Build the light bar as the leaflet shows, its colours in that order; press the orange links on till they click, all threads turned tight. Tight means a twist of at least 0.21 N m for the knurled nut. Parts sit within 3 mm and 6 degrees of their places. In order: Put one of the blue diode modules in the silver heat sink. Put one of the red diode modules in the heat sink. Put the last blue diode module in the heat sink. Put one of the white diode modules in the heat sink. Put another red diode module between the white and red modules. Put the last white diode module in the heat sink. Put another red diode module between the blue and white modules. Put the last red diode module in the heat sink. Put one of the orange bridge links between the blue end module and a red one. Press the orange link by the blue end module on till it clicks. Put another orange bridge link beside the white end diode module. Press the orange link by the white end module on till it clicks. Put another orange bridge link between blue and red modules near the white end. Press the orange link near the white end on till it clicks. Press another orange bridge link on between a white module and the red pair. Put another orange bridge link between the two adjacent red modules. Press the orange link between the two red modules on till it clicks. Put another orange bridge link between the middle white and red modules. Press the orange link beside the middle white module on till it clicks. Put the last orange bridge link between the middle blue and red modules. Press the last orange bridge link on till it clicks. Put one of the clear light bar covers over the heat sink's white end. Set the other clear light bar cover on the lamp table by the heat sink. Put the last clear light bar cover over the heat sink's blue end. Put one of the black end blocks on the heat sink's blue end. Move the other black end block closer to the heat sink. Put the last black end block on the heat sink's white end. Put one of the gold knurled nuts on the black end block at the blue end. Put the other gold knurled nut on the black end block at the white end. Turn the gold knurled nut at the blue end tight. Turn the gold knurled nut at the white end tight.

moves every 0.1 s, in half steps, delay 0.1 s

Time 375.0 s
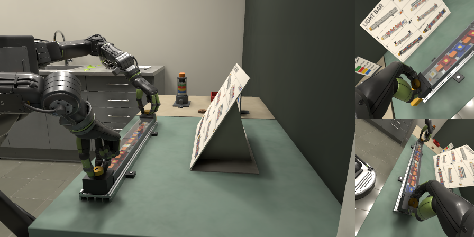C515 R452571403499600500539501592021t516529624i524564625m507566625r490540563l479539556e375515359 L468573540499600501408499539022t516472624i524435625m506435625r490460564l479461558e400508608

R501496498500568497500r500500497l500500498 L498498499498568499500t500489497i499505499m500506498r500500497l501499497
R501496498500568497500 L498498499500568500500t500487496i499505498m500507497r500500497
R501496498500568497500r500501497l500501498 L497498497500570500500t500488497m500506498r500500497l500500498e523504486
R501496498498570499500 L497498497500570500500r500499497l500500498
R501496498498570499500e500490500 L497498497500570500500l500499498
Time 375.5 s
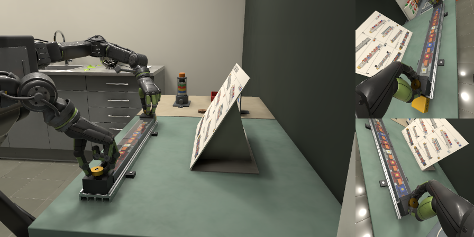C515 R452571403500600500587500550021t516529624i524564625m507566625r490541559l479540553e365512356 L468573540500600500450499587022t515472624i524436625m506435625r490460560l479460554e402509608

R503496497500572497500r499501498l500501498 L497498497499574502500t500486496i499504499m500506498r500499498e539510470
R503496497500578497500 L497498497499578502500t501484495i499505499m500507497r500499498l500499499
R503494497498582499500e543490514 L497498497500580500500t501482495i499506499m500508497l500499499
R504494498500592500500 L497498497500592500500i499507498r499499499
R504494498500604500500 L497498497500606500500r499498499e567504423
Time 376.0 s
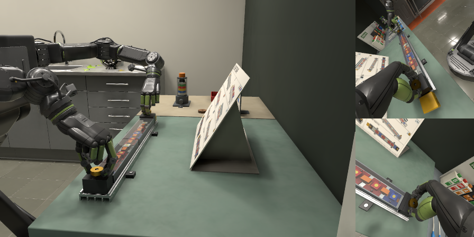C515 R452572403500600501599500489021t515528624i524563625m507565625r490542556l478541551e370510358 L469573540500600500510500599022t516472624i523436625m506436625r490459557l479459552e413512598

R503494497498612499500e598488552 L497500497500612500500
R503494497498616499500 L497500497502614501500
R501494498497586500500 L497498497502586501500e542500431
R500494500497540500500t505520494i499496498r500501500 L497498497502540501500t499481494i499506498
R498494499497510500500
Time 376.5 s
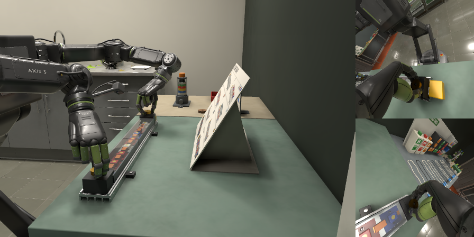C515 R453572403500600501542501409020t512528624i524561625m507565625r490542556l478541551e392509369 L469573540500600499591501542021t517472624i524436625m506436625r490457556l478459551e428513578

hold
R497498500500500500500 L497498500500500500500
hold
Lt498482495
hold
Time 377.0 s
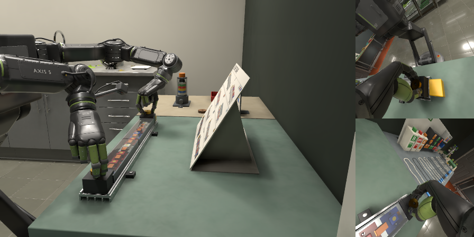C515 R452572403501600501538500408020t514529624i524563625m507566625r490543556l478541551e393509370 L469573540499600498592501538021t517472624i524435625m506436625r490457556l478459551e429513578

hold
R498498499500500500500 L498498499500500500500
hold
Rt505518494m499491496
Lt497482494m499509496
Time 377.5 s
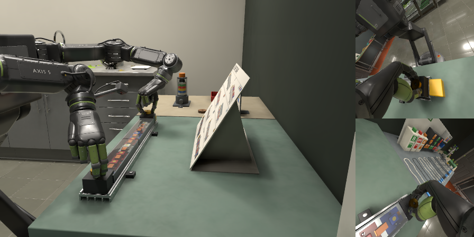C515 R452572403501600501538500408020t514529624i524563625m507566625r490543556l478541551e393509370 L469573540499600498592502538021t516472624i524435625m506435625r490457556l478459551e429513577

Rt503512497i499496499m500494498 Lt498488497i500504499m500506498
R501494498499500502500t500503500i500499500m501499500 L497498497504500498500t500497500i500501500m500501500
R501494498497486503500t499498500i500501500m501502500 L495498496504486498500t500502500i500498500m500498500
R501494498499442504500t499497500i500504500m500504500 L494500498506442500500t500503500i500496500m500496500
R497496497499404504500t500494499i500507500m500507500r500500501l500500501 L494500500506402500500t499505500i500494500m500493500r500501501l500500501e456500568
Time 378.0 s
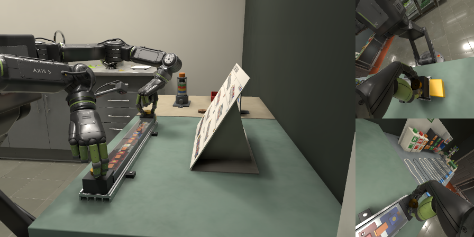C515 R453571403501600500542500409023t515527625i524563625m507566625r490543556l478541551e392509369 L469573540500600499591500542024t517474625i524434625m506435625r490457556l478459551e428513578

R491498498499388502500i500507500m500505500r500500503l500499503 L495498503503388500500t500505500i500494500r500502504
R491498498499388502500t499496500r500499503l501497504 L496498502500388500500t500504500i500497500m500495500r500501503l501502505
R494500498499400502500t500499501i500503501r500498507l501498505e427500471 L497498500500400500500t499501500r500501506l500501503e436492567
R498500499500412500500l500499503 L499498502500412500500m500499500r500501505l501503504
R498502499500418500500t500501500r500500504l500500502 L500498503498418499500r500500504l501502503
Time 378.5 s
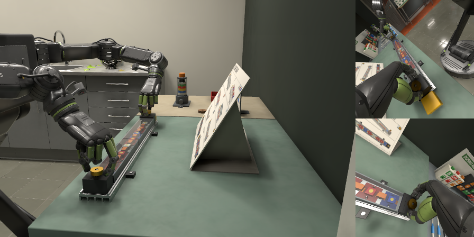C515 R452571403499600499596500474036t515520624i524571625m507573625r490542559l478539554e371509358 L468573540499600501526499597037t516479625i524428625m506427625r490459559l478460554e414512598

R497502497502426501500r500500502l500500502e481504497 L499498502500426497500m500501500r500500502l501501503e456484536
R497500497502430501500r500500502l501500502 L497498500501432498500r500500502
R497496497500432500500 L497498500500434500500e470476519
R497498497500434500500l501500502 L499498502498434499500l500499501
R497498500500436500500l500500501 L499498502500436500500r500500501
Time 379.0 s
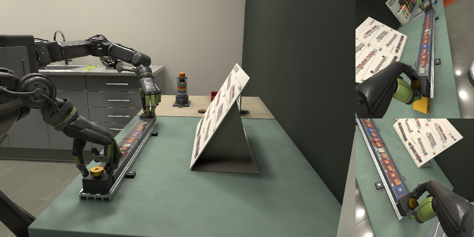C515 R452571403500600499586500551036t515521624i524572626m507573625r490541566l479539558e366510356 L468573540499600501449499586036t515479625i524428625m506428625r490459565l479462558e402508607

R496500502500434500500 L499498502500436500500
R497498503500432500500 L499498502500432500500e496510505
R497498500502428501500 L499498502498426499500e506526500
R497498500502424501500e555514522 L502496501498424499500
R499500502500418500500 L502496501498418499500e535500475
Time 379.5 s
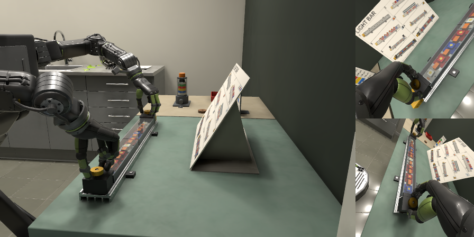C515 R452571403500600500540500592036t515521624i524572626m507573625r490541566l478539559e375512359 L468573540498600500408499540036t515479625i524428625m506428625r490459566l479461559e400508609

R497500500499406502500 L500498500500406500500
R498496499500396500500 L500496500500396500500
R498498499500392500500 L500500500500390500500e576492431
R500498500499402502500 L497498500500400500500
R499496502499444502500 L496498499500442500500
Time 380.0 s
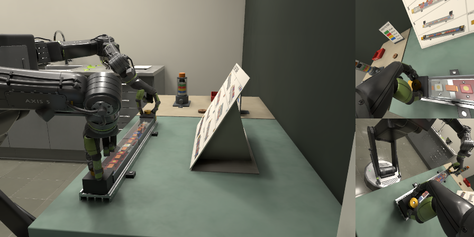C515 R452571402501600501452499587036t515521624i524572626m507573625r490541566l478539559e395515371 L469573540500600498412499452036t515479625i524428625m506428625r490459566l479461559e415508597

R496496502497482500500
R496496499
L496496502502500501500
hold
hold
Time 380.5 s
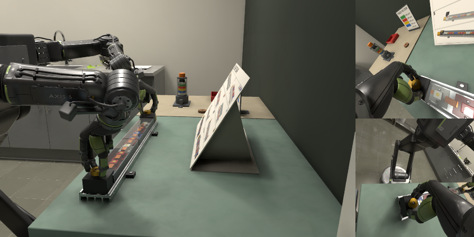C515 R452571403500600501431500572036t515521624i524572626m507573625r490541566l478539559e400515376 L468573540500600499427499431036t515479625i524428625m506428625r490459566l479461559e419508591

R497500500500502500500t500505500i500494500m500495500 L500500500500502500500t500494500i500504500m500505500
L499500502
R496498499500502500500t500505500i500494500m500495500 L496500502500502500500t500494500i500504500m500505500
R497498500500510500500t500504500i500494500m500495500 L496498502500510500500t500495500i500504500m500505500
R497498500498550499500t500504500i500494500m500499500e470496471 L499498502500550500500t500495500i500504500m500505500
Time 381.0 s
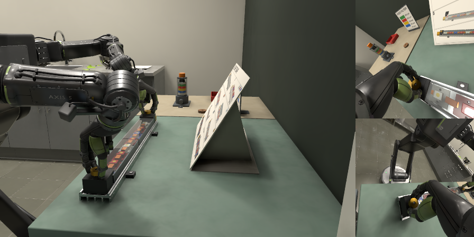C515 R452571402500600500432500573027t515526624i524567626m507568625r490541566l478539559e400515375 L468573540500600499427499432026t515474625i524432625m506433625r490459566l479461559e419508592

R497498500498592499500t500500499i500498500m500499500 L500498500503592500500t500500499i500504501m500499500e443496559
R497498500500610497500t501506498i499495498m499496498r500500499 L496498502503608500500t499500499i500504500m500498500
R500498500500608497500t501513497i498492497m499492497r500500497l501501498e414496443 L496498502501608498500e429502560
R503498500501596498500t501517495i498490496m499489496 L499498502498596499500t499491498i499504498m500505498r500500499
R503498500501582498500r500500497l501501497 L498500499498582499500t501484496i498508497m500509497r500500497l500500498
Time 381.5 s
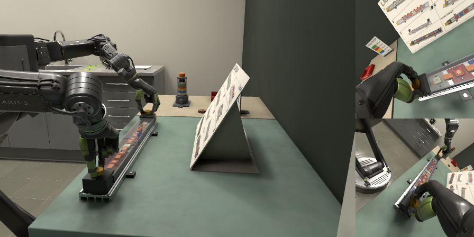C515 R452571403500600499493501600022t515529624i524564626m506568626r490541565l479539559e383514363 L468573540499600501400499493025t516474624i524434626m506433626r490459566l479461559e405508605

R501496498500576497500i498490497r500500497e445486475 L498500499500574500500t502480494i498511496m500511496l501500497e479504511
R503496497500570497500t500516495l500500498 L498498499500570500500m500509497r500500497e492496503
R503496497500568497500r500500497l500500498 L497498497500568500500t502482495r500500497l501499498
R504496495500568497500l500500498 L497498497500568500500i499510497l501500498
R504496495500566497500e477486493 L497498497500566500500r500500497l500500498e512502492
